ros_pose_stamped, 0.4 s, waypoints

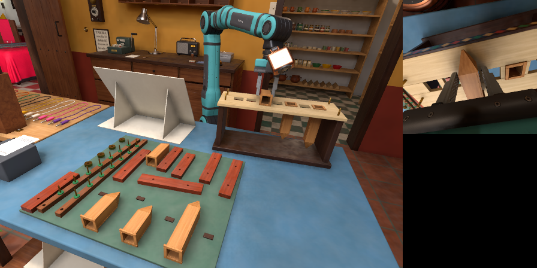R 524 177 1005, 17 -4 -98, 20 98 0, 46. Base. Camera 1351 -55 1248, -88 -1 -47, -3 100 4
pose: {position: {x: 0.5245, y: 0.1771, z: 1.0050}, orientation: {x: 0.099, y: 0.991, z: -0.010, w: 0.089}}
gripper: {position: 0.0457}
base: {forward: 0.0000, left: 0.0000, turn_left: 0.000}

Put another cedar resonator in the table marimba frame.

pose: {position: {x: 0.5370, y: 0.1749, z: 1.0055}, orientation: {x: 0.099, y: 0.993, z: -0.007, w: 0.067}}
gripper: {position: 0.0511}
base: {forward: 0.0006, left: -0.0011, turn_left: 0.000}
